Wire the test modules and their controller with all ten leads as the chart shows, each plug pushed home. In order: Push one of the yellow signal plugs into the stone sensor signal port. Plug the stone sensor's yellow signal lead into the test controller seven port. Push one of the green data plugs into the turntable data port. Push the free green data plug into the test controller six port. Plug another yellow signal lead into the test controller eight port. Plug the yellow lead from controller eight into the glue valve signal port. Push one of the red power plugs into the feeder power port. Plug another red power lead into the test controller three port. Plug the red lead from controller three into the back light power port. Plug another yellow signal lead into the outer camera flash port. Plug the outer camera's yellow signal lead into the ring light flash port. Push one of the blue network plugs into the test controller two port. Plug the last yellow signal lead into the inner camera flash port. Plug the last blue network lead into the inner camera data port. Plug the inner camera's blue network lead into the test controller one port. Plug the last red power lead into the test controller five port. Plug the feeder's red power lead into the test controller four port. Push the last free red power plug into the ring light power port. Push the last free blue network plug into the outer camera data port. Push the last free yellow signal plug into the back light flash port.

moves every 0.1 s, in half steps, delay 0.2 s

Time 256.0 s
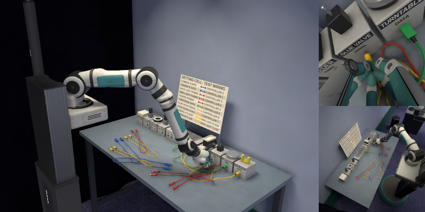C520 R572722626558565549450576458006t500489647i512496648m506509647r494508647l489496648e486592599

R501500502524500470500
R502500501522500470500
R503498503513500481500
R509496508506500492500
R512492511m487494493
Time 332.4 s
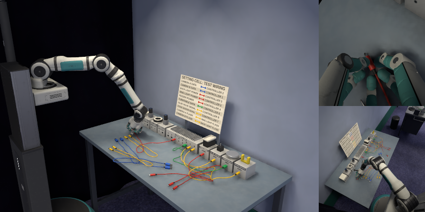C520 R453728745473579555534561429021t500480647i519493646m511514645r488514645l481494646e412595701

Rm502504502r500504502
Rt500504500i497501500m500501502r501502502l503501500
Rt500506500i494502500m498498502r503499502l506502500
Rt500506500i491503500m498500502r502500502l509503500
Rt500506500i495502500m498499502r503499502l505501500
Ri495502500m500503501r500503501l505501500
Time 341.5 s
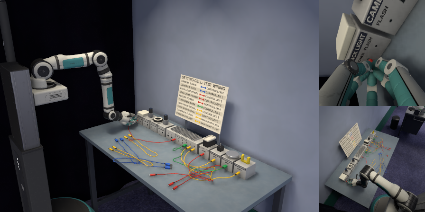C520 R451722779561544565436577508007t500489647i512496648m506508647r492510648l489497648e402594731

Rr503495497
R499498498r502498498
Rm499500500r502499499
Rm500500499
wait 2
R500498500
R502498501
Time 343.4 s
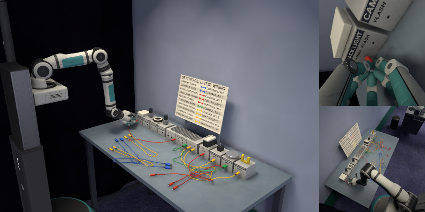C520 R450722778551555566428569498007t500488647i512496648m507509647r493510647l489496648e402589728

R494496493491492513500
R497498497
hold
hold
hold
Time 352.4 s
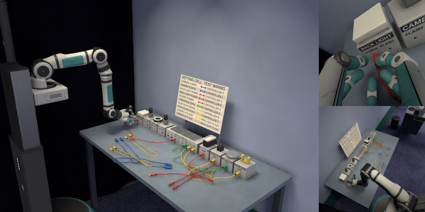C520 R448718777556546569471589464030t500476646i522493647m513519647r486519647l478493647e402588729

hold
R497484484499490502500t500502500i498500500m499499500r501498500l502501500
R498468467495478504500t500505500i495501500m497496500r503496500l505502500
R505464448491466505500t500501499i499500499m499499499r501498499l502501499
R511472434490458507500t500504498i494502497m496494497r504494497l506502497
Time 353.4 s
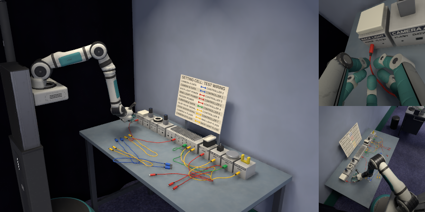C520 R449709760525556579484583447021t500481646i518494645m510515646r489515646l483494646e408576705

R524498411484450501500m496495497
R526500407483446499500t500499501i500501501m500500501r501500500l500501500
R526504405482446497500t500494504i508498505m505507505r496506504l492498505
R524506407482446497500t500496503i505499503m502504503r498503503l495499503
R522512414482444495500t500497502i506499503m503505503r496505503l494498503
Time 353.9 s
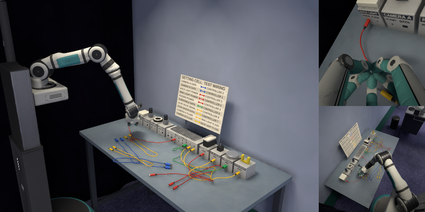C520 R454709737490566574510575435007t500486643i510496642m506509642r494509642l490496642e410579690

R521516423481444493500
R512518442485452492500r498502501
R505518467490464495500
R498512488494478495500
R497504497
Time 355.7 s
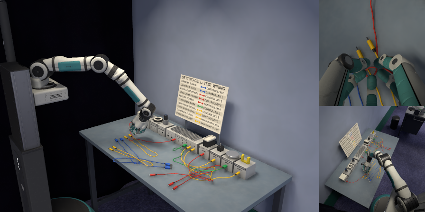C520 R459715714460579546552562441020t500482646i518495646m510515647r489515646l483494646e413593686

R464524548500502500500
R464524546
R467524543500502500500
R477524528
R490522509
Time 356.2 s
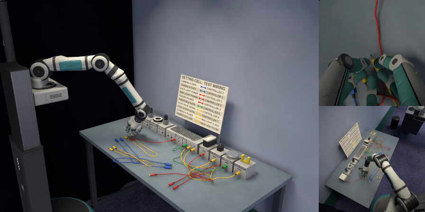C520 R450722727459579547551562440020t500482646i518495646m510515647r489515646l483494646e412592693

R498514499
R498506499
R492500507
R481500514
R479498519r501501500
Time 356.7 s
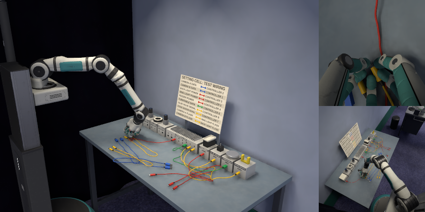C520 R448726730460579547551562440020t500482646i518495646m511514647r489514646l483494646e413595695

R480498518
R480498516
R478500517
R479498519
R480498516
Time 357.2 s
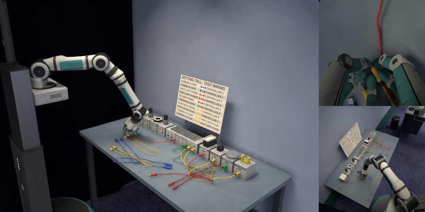C520 R443726734460579547551562440021t500482646i518495646m511515647r489515646l483494646e412592698

R486496510
R495492504m499501499r501501500
R498482501
R501474496r501500500
R512470478
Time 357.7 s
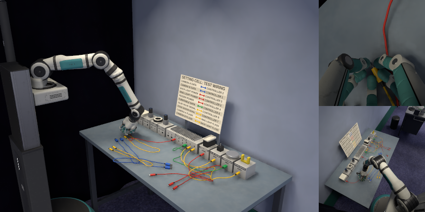C520 R440726737460579547551562440021t500482646i518495646m511515646r489515647l483494646e412590700

R525472459r500499500
R533472450m500500501
R533474448
R533474448
R530476453m500499500
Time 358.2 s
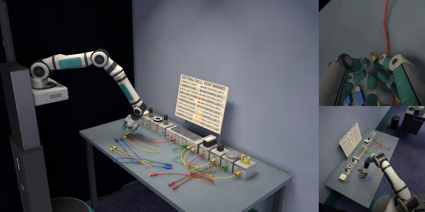C520 R445718729460579547551562440021t500482646i518495646m511516646r490515647l483494646e411586696

R519484471
hold
R498498499
hold
hold
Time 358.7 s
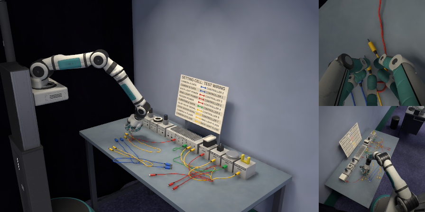C520 R451715721460579547551562440020t500482646i518495646m511515647r490515647l483494646e412586690

R498498501
R501492498
R505484494
hold
R494504502
R490512507
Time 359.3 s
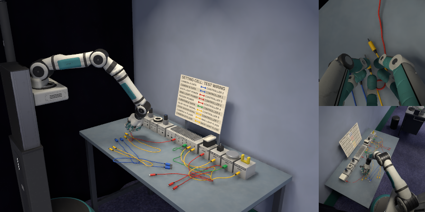C520 R452713720460579547551562440020t500482646i518495646m511515647r490515647l483494646e412585690

R493508504
hold
hold
hold
R498498501
R497502503t500498500i502499500m501501500r498502500l498500500
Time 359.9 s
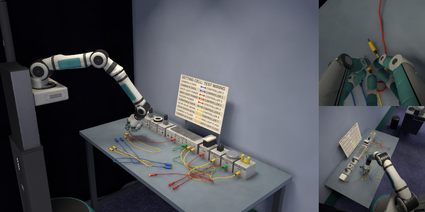C520 R451715721460579547551562440020t500482646i518495646m511515647r490515647l483494646e412586690

R487518520
R478538538500502500500i501499500r499501500
R472548546m501501500
R473548543
R481538527
R489526512
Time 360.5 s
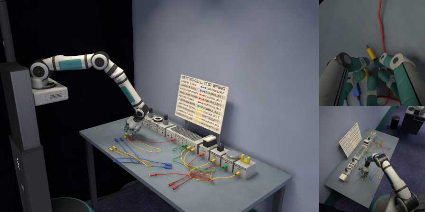C520 R447722728460579547550562440024t500480646i519494646m511516647r488516646l481494646e412590694

R494512502
R496508499
Rr499503501
Rt500501500i499500500m500502501r500502501l501500500
R494504502t500505500i496502500m497500502r502500502l504501500
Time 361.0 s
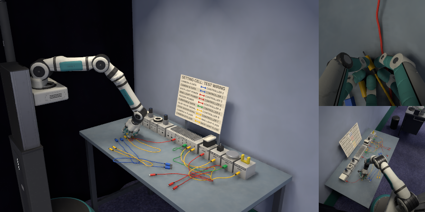C520 R445728731460579547551562440020t500480646i519494646m512513645r489513645l481494646e412594696

Rt500508500i492503500m496497502r505497502l508502500
R494504502t500505500i496502500m498500501r502500501l504501500
Rt500505500i495501500m498501501r500503501l505502500
R494502500500500500500t500501499i497501498m497500499r502500499l502501498
Rt500504497i493503496m494496497r506496497l507503496
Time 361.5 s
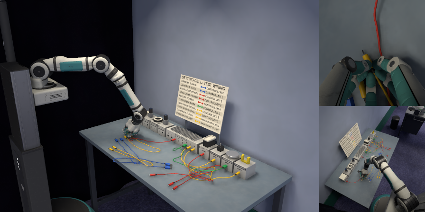C520 R445728731460579547551561440010t500487646i514495647m509509646r491509646l486495647e413595696

R496502499t500507496i488504493m491492494r509491495l511504493
Rt500508496i488504493m491491494r509491494l512504494
Rt500503499i494503497m495496497r506496497l506502497
Rr505496497
Rt500497501i501501501m500503501r500503501l499500501
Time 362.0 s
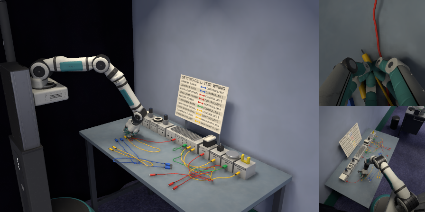C520 R445729731461579547551561440005t500490645i511496645m508507645r492507645l490496645e412595696

Rt500499501i500501500m498502500r501502500
R496502499t500503499i494503497m495497498r505497498l505503497
Rt500505498i492503496m494496497r506496497l507504496
Rr506496497
R496500501t500504498i493503496m494496497r506496497l507503496
R496496501
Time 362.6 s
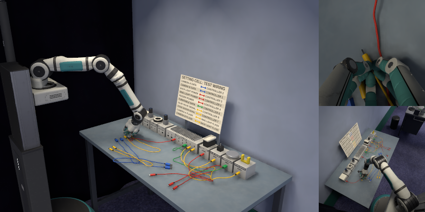C520 R445729731461579547551561440006t500489646i511495646m508507646r492507646l489495646e413595696

R496494501t500499501i499502500m499503501r501503501l501501501
R494488502t500502499i495502498m496498498r504498498l504502498
R490484507t500505498i492503496m494495496r506495496l507503496
R484482517t500506497l508503495
R476480526
R469476534m494494496r506494496
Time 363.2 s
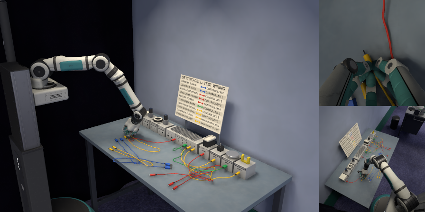C520 R444727732460579547551561440007t500489646i511496647m508509647r492509646l489496646e412593697

R460472541t500500501i499501500m499501500r501501500l500500501
R459468546t500501499i496502498m496498498r504498498l503501498
R461462545t500505497i491503495m494494495r506494495l508503495
R469454534t500501500i498501500m497499500r503498500l502501500
R476452524i499500500m497499500r503498500
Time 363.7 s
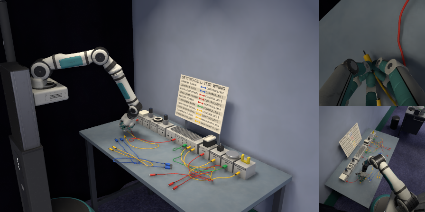C520 R436721742461579547551561439008t500489647i511496647m509510647r491510647l488496647e410583703

R487468512r504498499l501500500
Rm495497499
Rm495497498r505497498
Rm495497497
Rm495497497r506496497
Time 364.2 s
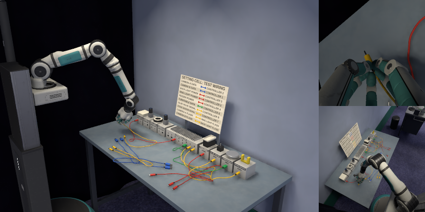C520 R431712748461579547551561439009t500489647i512496648m508510648r491510648l488496648e407574707

Rm494497496r507496497
hold
R499498498m493497496r507496496
R499498496
Rm492497496
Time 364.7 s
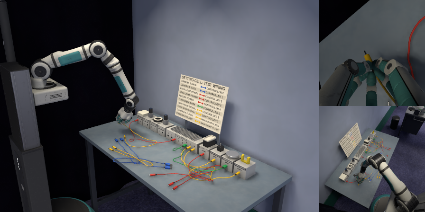C520 R431712748460579547551561440007t500489647i512496648m508509648r493509648l488496647e407574707

Rr507496496
Rm492497496
Rm491496495
Rr508496495
hold
R499498498m490497495r508496495
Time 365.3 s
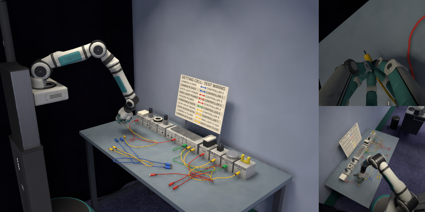C520 R431712747460579547551561440007t500489647i512496648m508509647r493509647l488496647e407574707

hold
Rr509496495
Rm490496495
Rm489496495
hold
R499496498501508502500r510495495
R501494498501520504500m489496495
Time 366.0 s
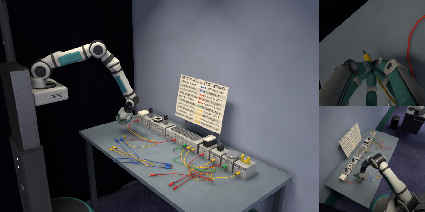C520 R431712747460579547551561440006t500489647i512496648m507508647r493509647l488496647e407574707

R508492498502534506500
R513490502500546508500m488496495r511495495
R518492503501554510500
R522494504503556510500r511495494
R524496503505556509500
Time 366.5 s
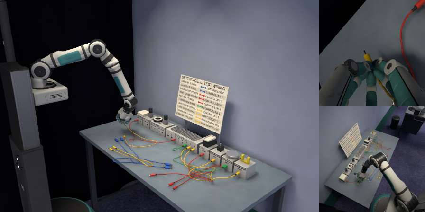C520 R433711748469577556533564430006t500489647i512496648m507508647r493509647l488496648e407572704

R525498505507556508500m488497494r512495494
R525500507506556507500
R527502507506556507500m488497494
R528506508508556506500r512495493
R528508510508556506500
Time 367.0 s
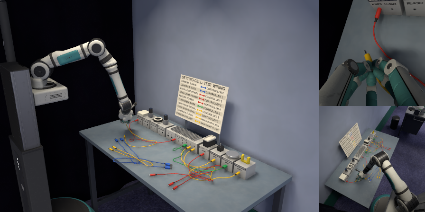C520 R441711750495573568489568427006t500489647i512496648m507508647r493508647l488496648e406570701

R529512514510556505500m487497494
R532516516509556503500t500501499r513495493
R532524517509558502500
R538530522511558501500
R534536523508548500500
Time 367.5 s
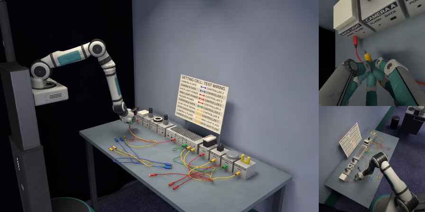C520 R450714753527568568452571449005t500489647i512496648m506508647r493508647l488496648e407573704

R527534521506534498500m487498494
R517524514504520499500
Rr514495493
hold
hold
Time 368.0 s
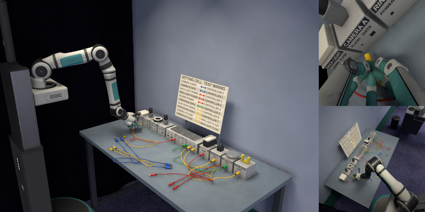C520 R459722758550564558436573475006t500488647i512495648m506508646r493508647l488496647e407582714

Rr514495492
R503500503501498498500
R511500509503492495500
R516500512505490494500
R513498509m487499494
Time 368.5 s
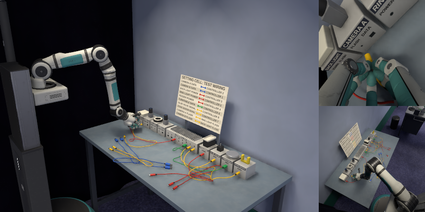C520 R460722758551563558437573475006t500488647i512496648m506508646r493509647l488496647e407583714

R508498506
R506498507r515494492
R504498507
hold
hold
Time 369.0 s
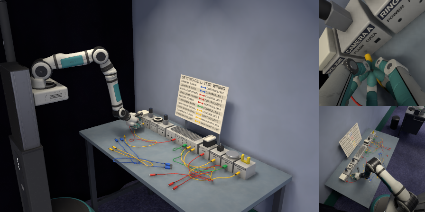C520 R463722761549561562440575474006t500488647i512496648m507508646r494509647l488496647e408585714

Rm486498494
hold
R502498501505500494500
R502498501512504484500m485498494r514493492
R502500499518508478500
R502500501524508474500
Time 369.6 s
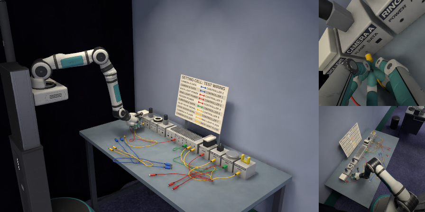C520 R463722761551559563441577475006t500488647i512496648m507509646r494509647l488496647e408586714

R507498502520508477500
R507498504m485497494r515492492
R511494507
R514494511
R516494512m484497494
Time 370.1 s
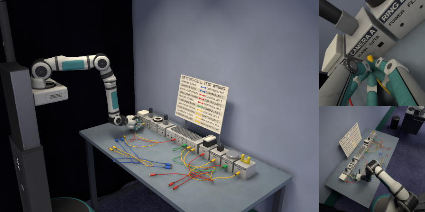C520 R464723761562542566453588489006t500488647i512496648m507509647r494509647l488496647e409596715

R519492513
R519494513r515491491
R521492515
R524492516503500495500
R524490516
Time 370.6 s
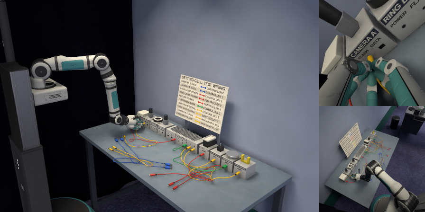C520 R465722762562542566452587489006t500488647i512496648m507509647r493509647l488496647e409596715

R520492513m484496493r515491490
R513494509
R507496504
R505496503m484496492r516490490
R504496501
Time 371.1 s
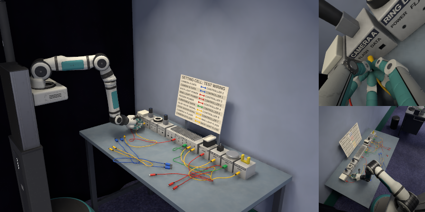C520 R465722762562542567453588489006t500488647i512496648m507509647r493509647l488496647e409596715

Rm484496492
Rr516490489
R505494503
hold
Rt500498500i501500499m486500493r514493490l499500500
R502494501t500495500i505499499m488503493r511497490l495499499
R502494499t500492500i508498499m491507493r508501491l492498499
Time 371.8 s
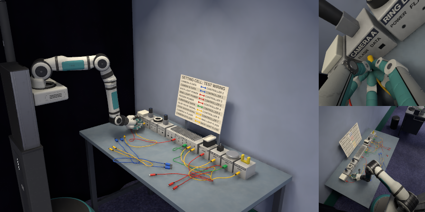C520 R465722762562541567454588489006t500488647i512496648m506508647r494509647l488496647e409597715

Rt500491500i508498500m494510494r506503492l492497500
Ri506498500m495510496r505503494l494498500
R497500497m496509498r504503496
R495500497m497508500r503501498
Rm497507501r503501499
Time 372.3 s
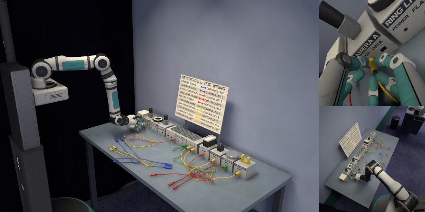C520 R466722763563540567455589490022t500478647i520493647m507516642r493516642l480493647e409596715

Rm498507502r503500500
Rm500505503r502500500
R495498497m501505503r501499501
R495494497m502504503r500499501
R494484495m502503503r499499501
R491474492m502502502r499499501
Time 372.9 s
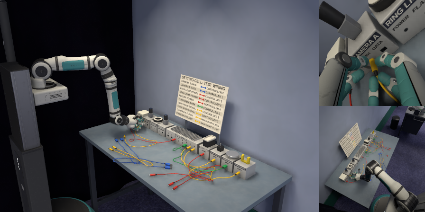C520 R466721763563540567455589490027t500477647i521493647m508520644r491518644l479493646e409596715

R483460486t500504500i497501500m502497501r498499502l503501500
R473448479m500493500r499498502
R469444467496492501500t500504498i495502498m499493498r500497499l504501498
R472448454490478503500t500501500i499500500m500497499r499499500l501500500
R475456439487464504500i499500500m500498500r500499500l501500500
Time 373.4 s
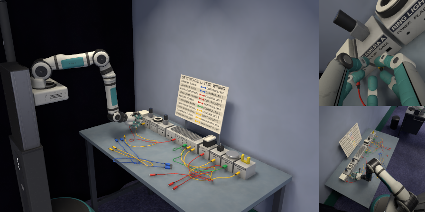C520 R462714760563540567454588490026t500480647i519494647m512520647r489517646l481494647e408588713

R477470423483454505500l500500501
R476482413478450504500
R476490405477448501500
R475498403477446499500
R475506403477446499500
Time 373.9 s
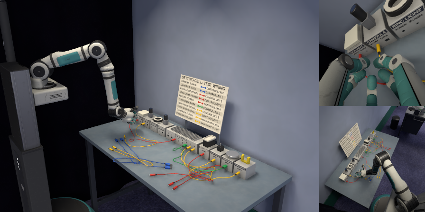C520 R454704744538552576459584464022t500481647i517494646m511516647r489515646l482494646e408572694

R476510405476448497500
R476514407475448495500
R477520411477448492500
R478528419476448490500
R479532437478452488500
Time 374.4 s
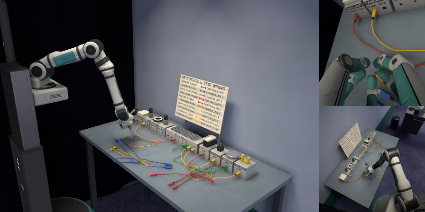C520 R447706719504567574486574434021t500481647i517494646m511515647r489515646l482494647e406570677

R483530465484462490500
R488524487490476495500
R493514498495488497500
hold
hold
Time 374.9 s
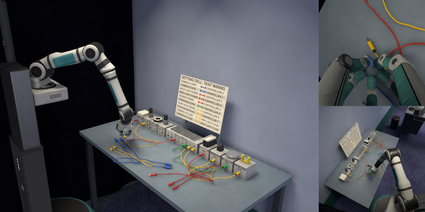C520 R442714705485578561518563424021t500481647i517494646m511515647r489515646l482494647e407573674

hold
R495510525
R492520548500504500500
R489526562
R489524560499504498500
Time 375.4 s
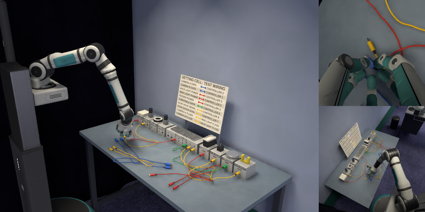C520 R441716708484578560519562424021t500481647i517494646m511515647r489515646l482494647e408574676

R490526557499504498500
R489524553500504500500
R491524534
R497520511
R498514501
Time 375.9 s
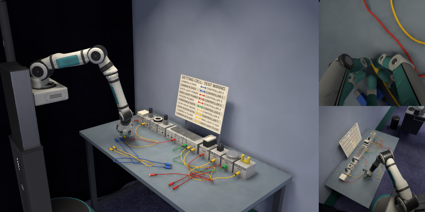C520 R439724724486579560517562423021t500481647i517494646m511515647r489515646l482494647e410579686

R500506500
R507504504r500505502
R517504509
R522504512r499508503
R520500511
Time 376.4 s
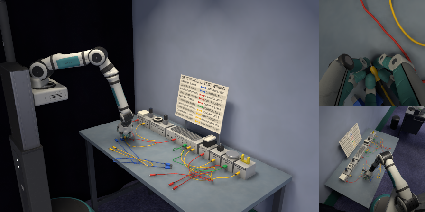C520 R441726724486579560516561423018t500481647i517494646m511515647r490510644l482494647e411582687

R512494505
R502490501
R500482500m499500500r501503501
R498472494r501501500
R498470473r500498499
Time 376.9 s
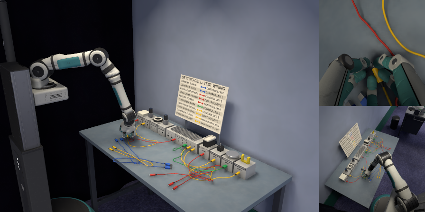C520 R444726726487579560517562423023t500481647i517494646m511515647r489517647l482494647e411583688

R502472451r500497499
R502474439
R501474439
R501474439
R502476443
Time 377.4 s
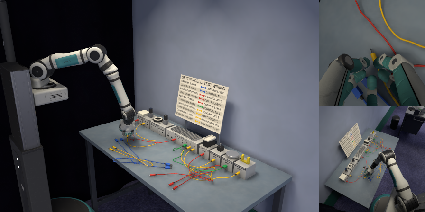C520 R445718716487579560517562423021t500481647i517494646m511515647r489515647l482494647e410578683

R502484464
hold
hold
hold
hold
